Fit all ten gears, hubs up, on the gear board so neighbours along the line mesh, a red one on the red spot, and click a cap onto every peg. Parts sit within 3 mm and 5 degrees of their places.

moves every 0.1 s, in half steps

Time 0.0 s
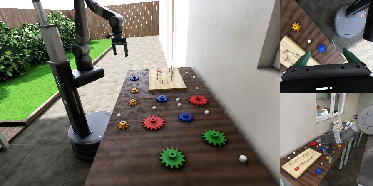C526 R459565543500600500422500563110e395454584

R499502502
B499497497
B496489487
B492477475
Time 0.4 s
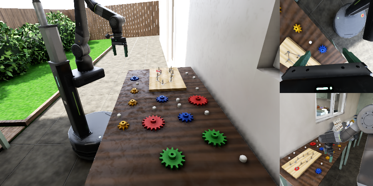C526 R459565539500600500424500565110e396454582

R501502496 B488465463
B484456452
B480449443
B477444437
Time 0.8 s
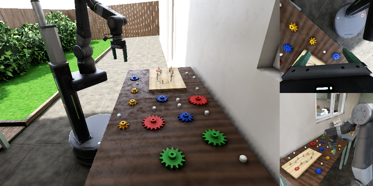C526 R462565505500600500434500575110e405454560

B476440433
B476439432
B476440433
B477443436
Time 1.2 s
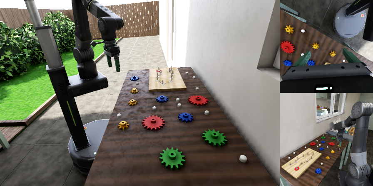C526 R457565460500600500451500587110e412454526

B480448442
B483456451
B487465461
B491475472
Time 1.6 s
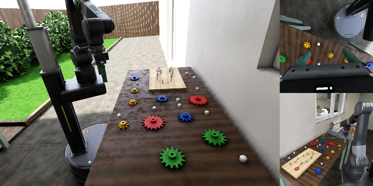C526 R448565431500600500463500593110e412454500

B496487485
B500493493
B503488488
B505475476
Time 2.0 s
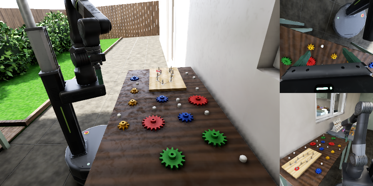C526 R446564424500600500467500594110e413454493

B506462463
B508451453
B509443445
B509439440
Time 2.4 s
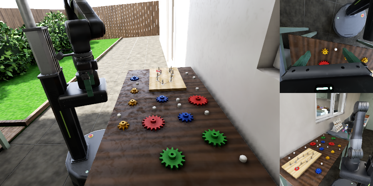C526 R443565395500600500481500598110e420454471

B509438438
B509439440
B509444446
B507453454
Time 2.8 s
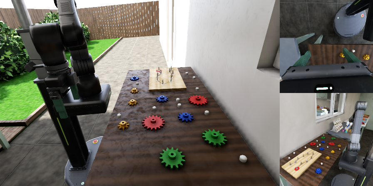C526 R433565363500600500498500600110e423454441

B506464464
B504476476
B502490489
hold
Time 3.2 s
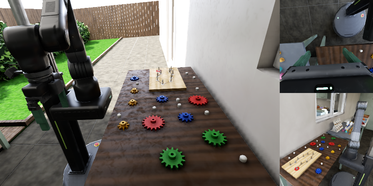C526 R428565353500600500504500600110e423454429

hold
hold
hold
hold
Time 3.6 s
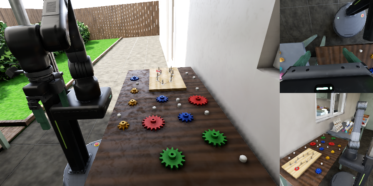C526 R429565353500600500504500600110e423454429

hold
E501500
E513500
E537501
E569502
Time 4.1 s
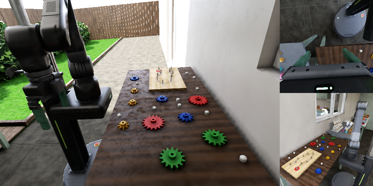C526 R429565353500600500504500600110e423454429

E601503
E628504
E646504
E654504
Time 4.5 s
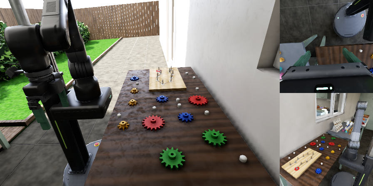C526 R429565353500600500504500600110e423454429

E651504
E637504
E614504
E583503
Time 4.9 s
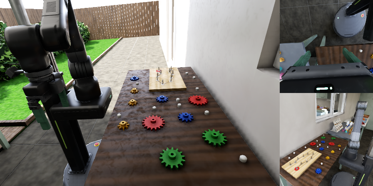C526 R429565353500600500504500600110e423454429

E549501
hold
hold
hold
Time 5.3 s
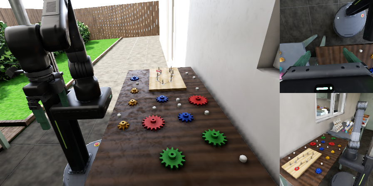C526 R429565353500600500504500600110e423454429

hold
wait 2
R518510513500502500460
R539518527500504500460
R563528543500506500460
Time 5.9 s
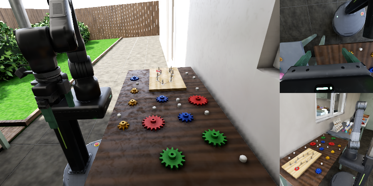C526 R434567357500600500506500600095e424454429

R578536553500506500460
R587540556500508500460
R587540556500508500500
R587540556500508500500
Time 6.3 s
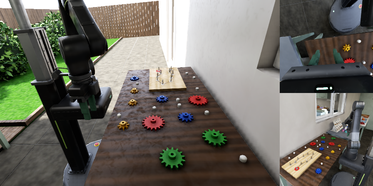C526 R450574367499600500511500599044e430454432

R587538556500508498500
R587538558500508498500
R585540558500508498500
R585540556500508498500
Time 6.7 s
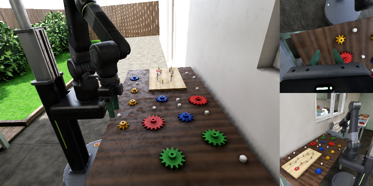C526 R469582379499600500517500599044e440456433

R587540556500508498500
R587540556500508498500
R587540556500508500500
R585542556500508500500
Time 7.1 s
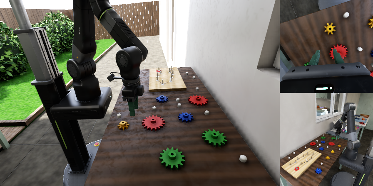C526 R490591392499600500524501597044e452459434

R583546554500508498500
R580554551500508498500
R574558547500508498500
R552554535500506498500
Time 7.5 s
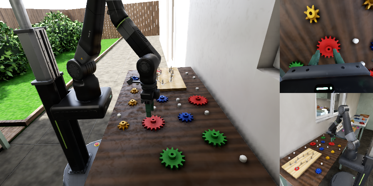C526 R506603402499600499529501596044e468466435

R528544518500504498500
R509524507
R502508502
hold
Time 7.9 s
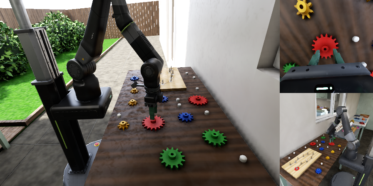C526 R509607404500600500530500595044e473470435

hold
hold
hold
R498502502
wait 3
R494526497
R493548495
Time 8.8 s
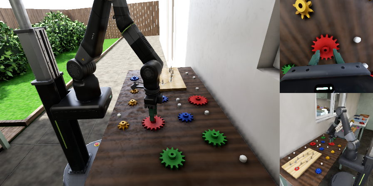C526 R508611403500600500530500595044e475471434

R494544497502500500500
R498526500
R498512502
hold
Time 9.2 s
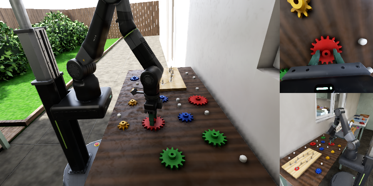C526 R508615403500600500530500595044e479475432

R498504502500500500460
R498504502500500500460
R498504502500500500460
hold
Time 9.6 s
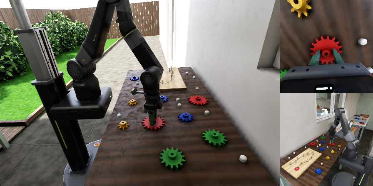C526 R508615403500600500530500595032e479475432

R498504502500500500460
R498504502500500500474
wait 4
R497482504
R499456510500496500500
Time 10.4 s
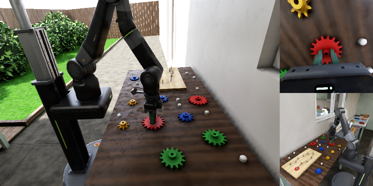C526 R508614403500600500530500595026e478474433

R503430537500490500500
R509420568500486500500
R513436599500484500500
R514462617500484500500
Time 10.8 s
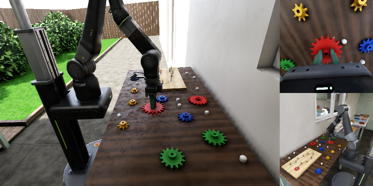C526 R510599416500600500521500598026e467464444

R517482624502484500500
R517492625502484500500
R517498627502484500500
R517500627502484500500
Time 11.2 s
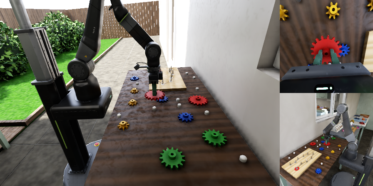C526 R514596443500600499510501600026e465462459

R517502627502482500500
R517502625502482498500
R517502625502484498500
R517502627502484500500
